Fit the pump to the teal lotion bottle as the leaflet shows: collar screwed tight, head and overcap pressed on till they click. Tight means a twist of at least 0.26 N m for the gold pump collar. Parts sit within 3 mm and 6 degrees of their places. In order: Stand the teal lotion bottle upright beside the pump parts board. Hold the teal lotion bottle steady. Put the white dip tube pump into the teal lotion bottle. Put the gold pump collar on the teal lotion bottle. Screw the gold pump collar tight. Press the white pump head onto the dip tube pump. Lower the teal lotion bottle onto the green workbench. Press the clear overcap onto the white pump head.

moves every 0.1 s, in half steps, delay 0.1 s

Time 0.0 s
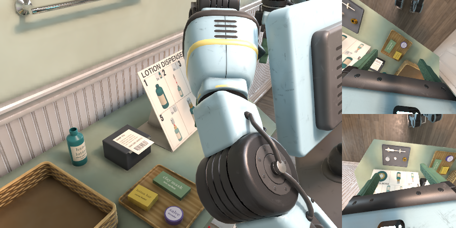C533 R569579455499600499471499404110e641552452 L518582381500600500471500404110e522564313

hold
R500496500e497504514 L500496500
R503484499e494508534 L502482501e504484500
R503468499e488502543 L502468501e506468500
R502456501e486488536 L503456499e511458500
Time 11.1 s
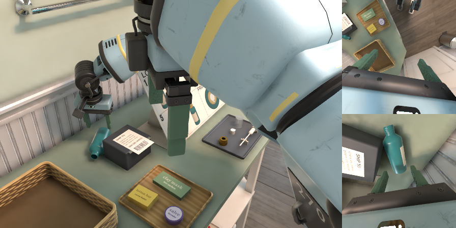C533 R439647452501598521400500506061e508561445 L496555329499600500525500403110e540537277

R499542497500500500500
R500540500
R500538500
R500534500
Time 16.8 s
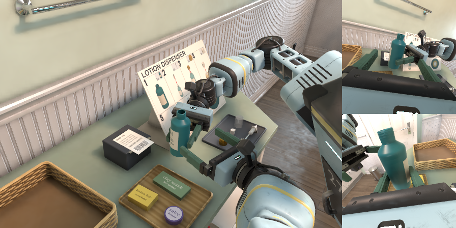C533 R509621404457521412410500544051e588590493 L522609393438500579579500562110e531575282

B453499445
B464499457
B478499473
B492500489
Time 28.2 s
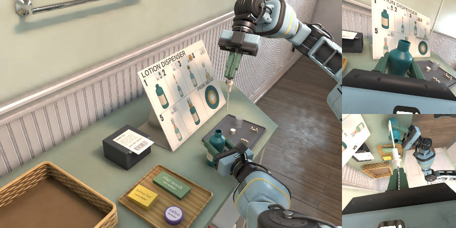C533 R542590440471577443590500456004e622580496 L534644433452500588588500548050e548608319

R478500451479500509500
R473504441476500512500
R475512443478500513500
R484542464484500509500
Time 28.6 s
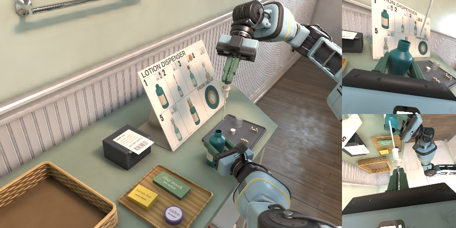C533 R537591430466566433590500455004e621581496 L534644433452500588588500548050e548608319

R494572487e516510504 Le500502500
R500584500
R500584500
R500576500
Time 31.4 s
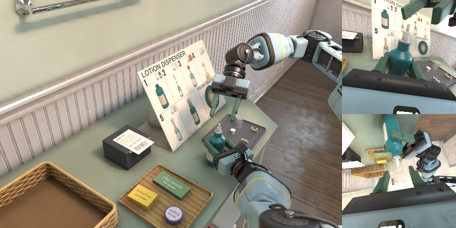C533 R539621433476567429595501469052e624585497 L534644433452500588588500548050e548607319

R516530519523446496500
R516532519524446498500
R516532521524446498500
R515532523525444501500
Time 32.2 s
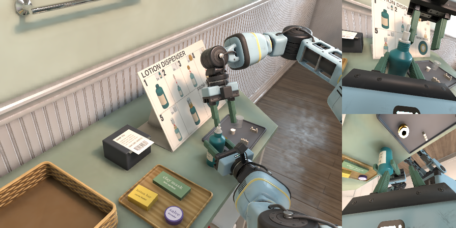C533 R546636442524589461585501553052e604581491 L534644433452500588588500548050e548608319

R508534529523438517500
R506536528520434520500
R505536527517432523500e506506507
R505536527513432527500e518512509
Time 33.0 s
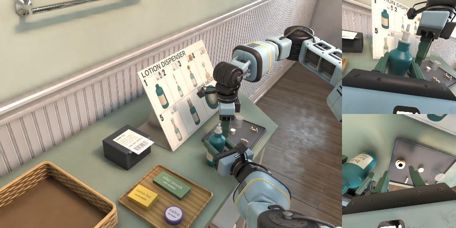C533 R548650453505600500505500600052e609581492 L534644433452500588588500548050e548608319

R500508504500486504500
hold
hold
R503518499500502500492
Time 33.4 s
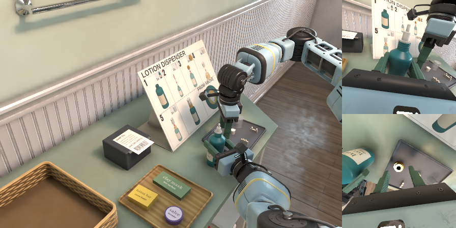C533 R548652454500600500493500600052e612582494 L534644433452500588588500548050e548608319

R504538500
R503544499
R500538500e496498500
R500522500e496494499
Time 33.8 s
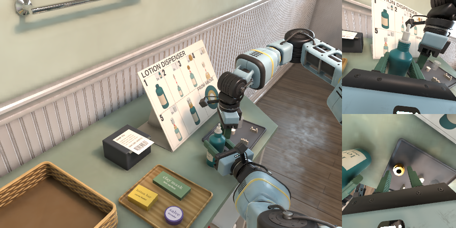C533 R549659454501600500494500600044e611584494 L534644433452500588588500548050e548608319

R500506500499500502500
hold
hold
R500500500500500500460
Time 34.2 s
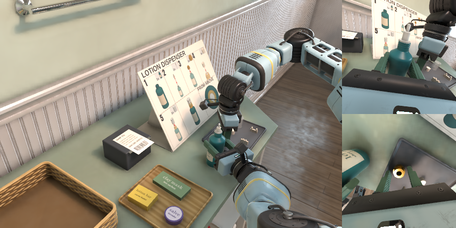C533 R549661454500600500494500600044e611583493 L534644433452500588588500548050e548608319

R500500500500500500460
R499500502500500500464
hold
hold
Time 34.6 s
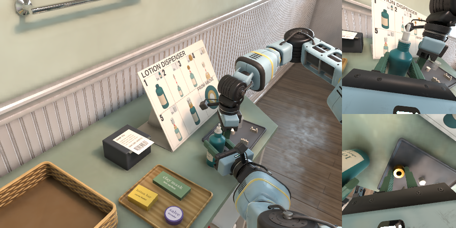C533 R549661454500600500494500600030e611583493 L534644433452500588588500548050e548608319

hold
R500474500
R498448499
R498430495
R497424492501494498500
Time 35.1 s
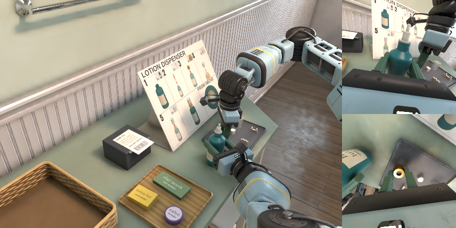C533 R549655454499600500494500600030e612582494 L534644433452500588588500548050e548608319

R491416484501464498500
R487412473499434497500e481470488
R483412466499420497500e475472486
R481416461500416500500
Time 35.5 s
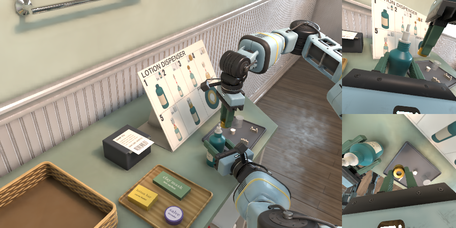C533 R547637450500600500468500595030e611575492 L534644433452500588588500548050e548608319

R477422453500414500500
R473434447501418498500
R475468448501434498500e453480471
R478498455498452499500
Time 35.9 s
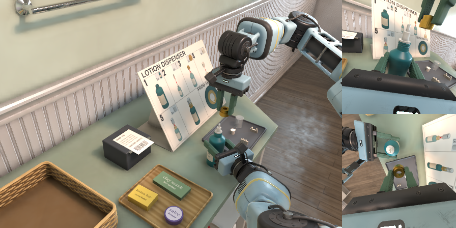C533 R542620440500600501418500557030e602567487 L534644433452500588588500548050e548608319

R488508476498474499500
hold
hold
R499502502
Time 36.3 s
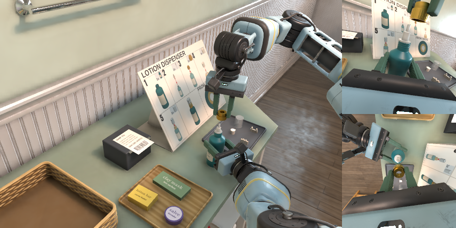C533 R539619434501600500407501536030e597566484 L534644433452500588588500548050e548608319

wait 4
R500502500
hold
hold
hold
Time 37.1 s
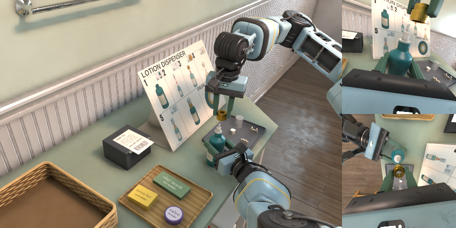C533 R539620434501600500407500537030e597567484 L534644433452500588588500548050e548608319

R493506485
R487514472
R490528477
R495540490499500502500
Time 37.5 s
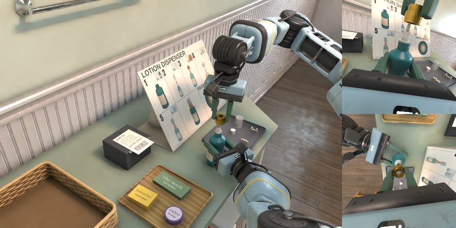C533 R538622430501600500407501537030e595566482 L534644433452500588588500548050e548608319

R501536498
R499528502
R499522502
R500520500
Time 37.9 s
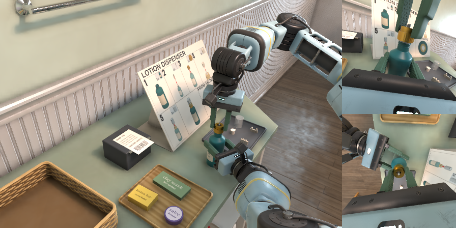C533 R537629430500600500407500537030e593568482 L534644433452500588588500548050e548608319

R500518500
R500506500500506500500
R500506500500542500500e499506502 L500502500
R500506500500580500500
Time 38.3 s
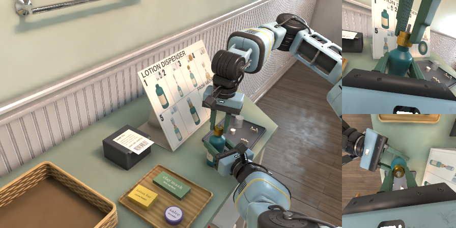C533 R537631430500600500413500549030e593569482 L534644433452499588588500548050e548608319

R498506499500598500500
R498506499500602500500e497498497
R498506499500602500500
R499506502499604502500
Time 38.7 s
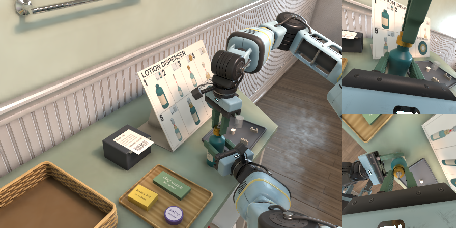C533 R537631430500600500460500592030e593568482 L534644433452500588588499548050e548608319

R497506501499602502500e501494498
R497506501500602500500
R497506501500602500500
R497506501500602500500e499494497
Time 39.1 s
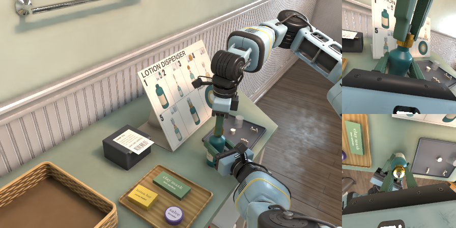C533 R537631430500600500544500590030e593565481 L534644433452500588588499548050e548608319

R499506502502602501500
R499506502502602501500e501494498
R499506502500604500500
R499506504500604500500
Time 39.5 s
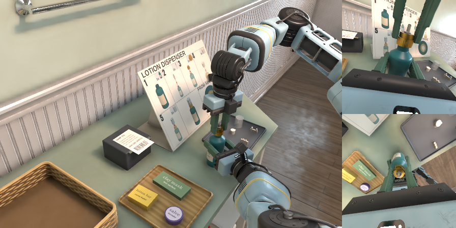C533 R537631429500600500590500543030e593564480 L534644433452500588588500548050e548608319

R499506504500604500500e500490496
R499506502502596501500
R499506502502568501500
R499506504500538500500e500500500
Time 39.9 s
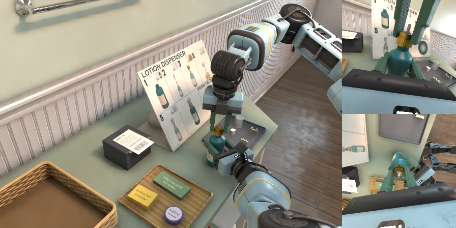C533 R537631429500600500595500469030e594561479 L534644433452500588588500548050e548608319

R499506504500518500500
hold
hold
R499506502502500501511
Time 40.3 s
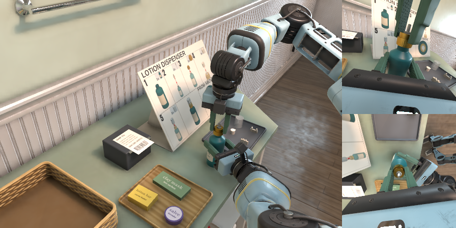C533 R537631429500600499592500462030e594561479 L534644433452500588588500548050e548608319

hold
hold
hold
R500500500500494500500
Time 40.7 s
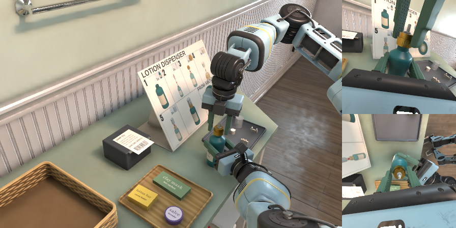C533 R537632430500600500592500462041e593561479 L534644433452500588588500548050e548608319

R499500502500454500500
R499500502498412499500e502514507
R500500500499394497500
R500502500501392498500e497512503
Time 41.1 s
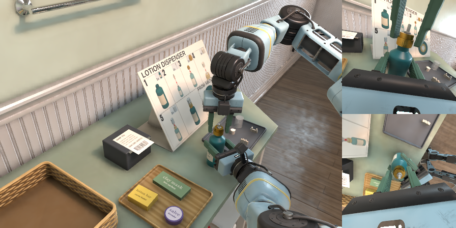C533 R537632430500600500600500505041e594562480 L534644433452500588588500548050e548608319

R498502499500392500500
R500502500500392500500e502514507
R500500500500390500500
R500500500500392500500e499514504
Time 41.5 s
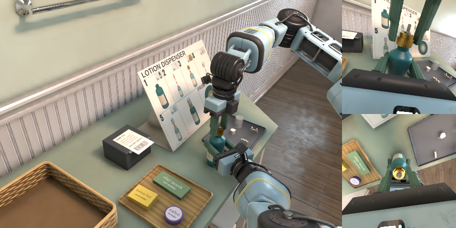C533 R537632430500600500555500583041e593565481 L534644433452500588588500548050e548608319

R500500500500392500500
R500502500499392497500
R500502500499390497500e500510504
R500502500500390500500
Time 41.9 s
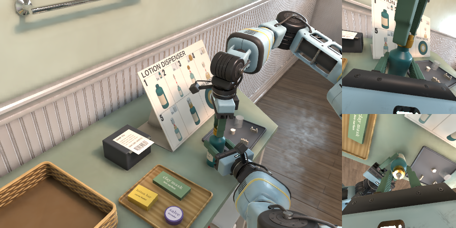C533 R537632430500600500487500599041e593567481 L534644433452500588588500548050e548608319

R500502500500392500500e500512504
R498500499500392500500
R500500500500392500500
R500500500498392499500e497512501
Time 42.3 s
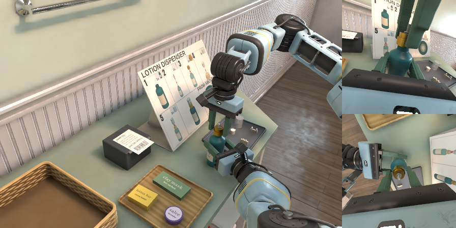C533 R537632430500600500418500557041e593569482 L534644433452500588588500548050e548608319

R500502500499390497500
R499502502500390500500
R500502500500390500500e497512501
R500500500501392498500
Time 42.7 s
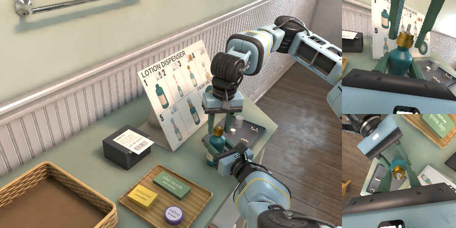C533 R537632430500600500403500477041e593571482 L534644433452500588588500548050e548608319

R498500499500392500500
R498500499500390500500e499508502
R500502500500390500500
R500502500501392498500
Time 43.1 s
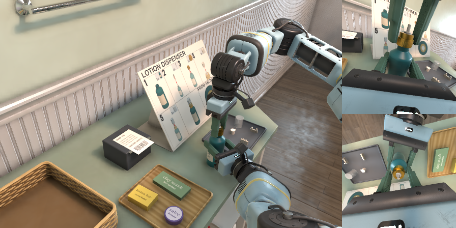C533 R537633429500600500451500413041e592573483 L534644433452500588588500548050e548608319

R500500500501392498500e497510501
R500500500500398500500
R499502502500428500500
R499500502500460500500
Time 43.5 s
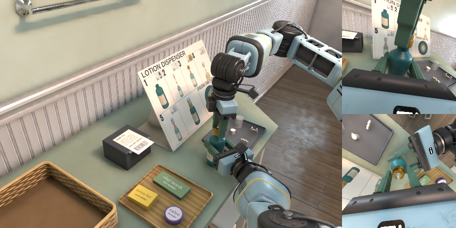C533 R537633430500600500530500404041e592574483 L534644433452500588588500548050e548608319

R500500500500484500500
hold
hold
R500500500500500500484
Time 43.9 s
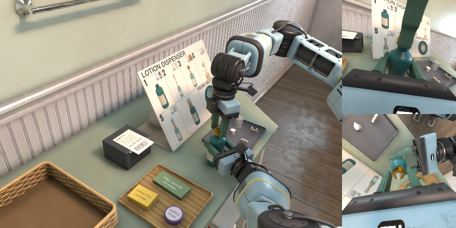C533 R537633430500600500536500407041e592574483 L534644433452500588588500548050e548608319

hold
hold
hold
R498502499500508500500
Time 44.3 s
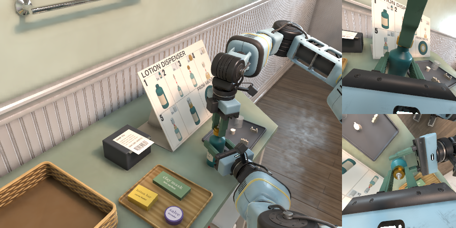C533 R537633430500600500537500407030e592574483 L534644433452500588588500548050e548608319

R498502499500548500494
R500502500500588500500e498502499
R500502500500604500500
R500502500500608500500
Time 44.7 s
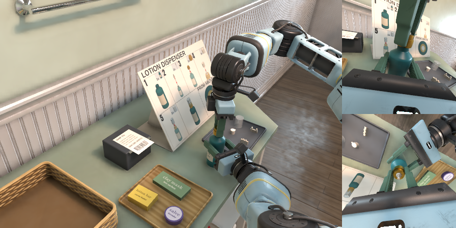C533 R537633430500600500492500400030e592574483 L534644433452500588588500548050e548608319

R500502500500608500500e499494497
R500502500500610500500
R500502500499610502500e502498501
R498502499499608502500
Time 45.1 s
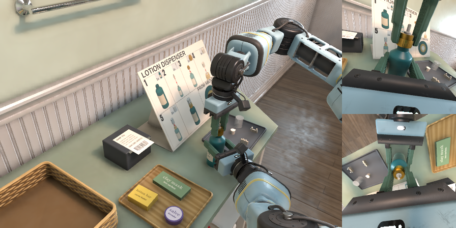C533 R537633430500600500415500447030e592572483 L534644433452500588588500548050e548608319

R498502499500608500500
R498502499500610500500e499492497
R500502500499610502500
R499502502499610502500e504496501
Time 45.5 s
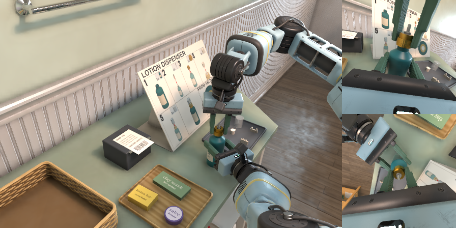C533 R537633429500600500401500516030e592571482 L534644433452499588588499548050e548608319

R500502500500610500500
R498502499502610501500e499494497
R498502499502608501500
R499502502500608500500
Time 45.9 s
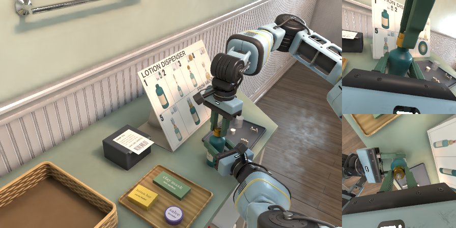C533 R537633429500600500454500589030e593569482 L534644433452499588588499548050e548608319

R499502502500610500500e501492498
R499502502502610501500
R498502499502608501500e499494497
R500502500502610501500
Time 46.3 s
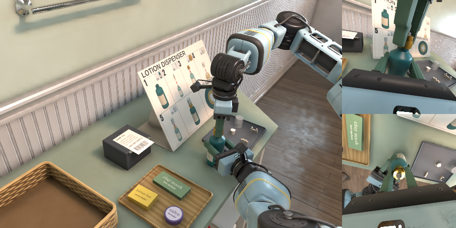C533 R537633429500600499525501597030e593567481 L534644433452500588588499548050e548608319

R499502502502610501500
R499502502500608500500e498492495
R499502502500610500500
R499502502500610500500e498492495
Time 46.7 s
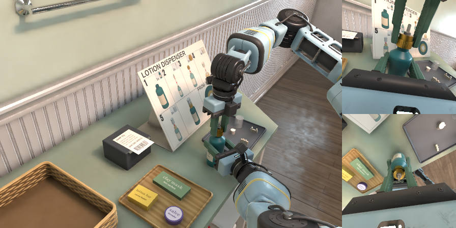C533 R537633429500600499588501547030e593565481 L534644433452500588588500548050e548608319

R500502500503608499500
R500502500501604498500e498490495
R499502502500574500500
R499502502500538500500
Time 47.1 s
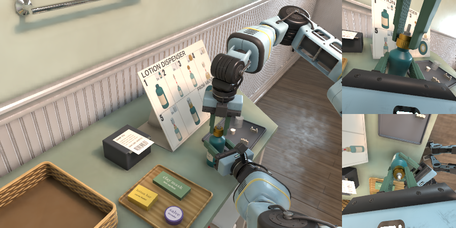C533 R537633430500600500595500468030e593562480 L534644433452500588588500548050e548608319

R500500500500516500500
hold
hold
R500500500501500498511
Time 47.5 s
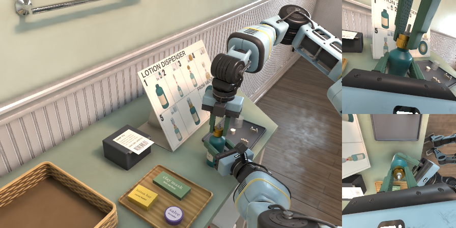C533 R537633430500600500592500461030e593562480 L534644433452500588588500548050e548608319

hold
hold
hold
R499502502500492500500
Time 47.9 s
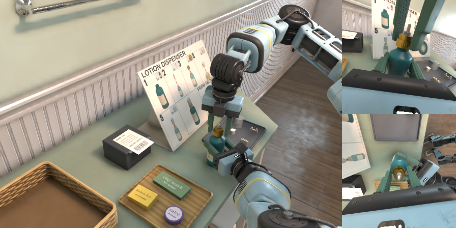C533 R537633429500600500592500461041e593562479 L534644433452500588588500548050e548608319

R497502501500454500500
R498500499500416500500e499512504
R500500500498398499500
R502500501498396499500e500512504
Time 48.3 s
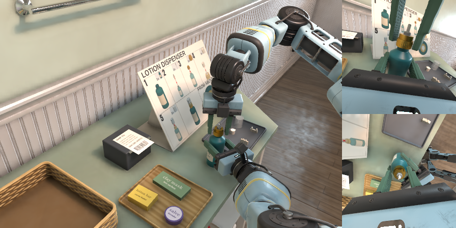C533 R537633429500600500600500503041e593563480 L534644433452500588588500548050e548608319

R500500500500396500500
R500500500500394500500e499512504
R500500500500394500500
R499502502500396500500e500512504
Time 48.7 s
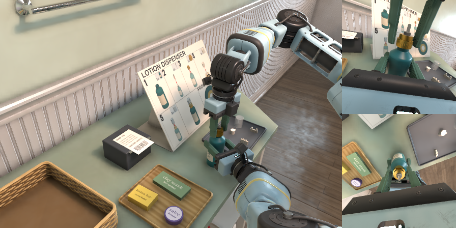C533 R537633430500600500568500574041e593565481 L534644433452500588588500548050e548608319

R498502499500396500500
R498500499501398498500e499512504
R500498500500396500500
R499502502500396500500
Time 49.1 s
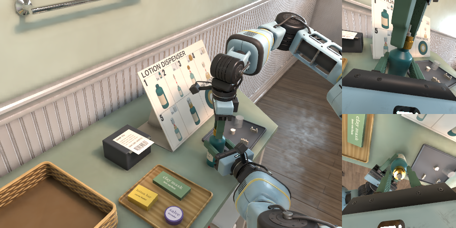C533 R537633429500600500495500600041e593568481 L534644433452500588588500548050e548608319

R500500500500396500500e499508502
R500500500501396498500
R500500500499396497500e497510501
R500500500498396499500
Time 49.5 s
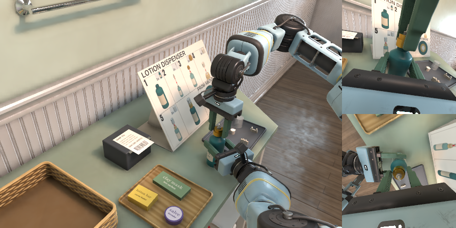C533 R537633429500600500419500559041e592570482 L534644433452500588588500548050e548608319

R499502502500394500500e502510505
R500500500500396500500
R498500499501396498500e499506502
R500500500501396498500
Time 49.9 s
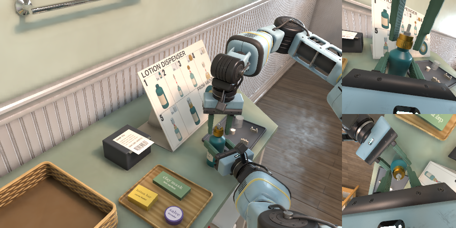C533 R537633430500600500400500493041e593571482 L534644433452500588588500548050e548608319

R500500500500394500500e499510502
R500500500500396500500
R500502500501396498500
R498500499499402497500e499506502
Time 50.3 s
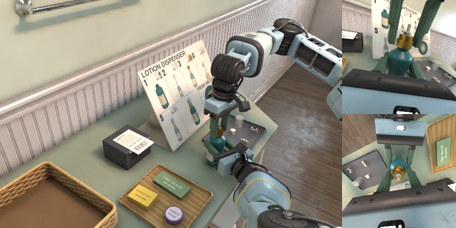C533 R537633430500600500435500424041e592573483 L534644433452500588588500548050e548608319

R500500500498430499500
R499502502500462500500
R499502502500484500500
R500500500500496500500
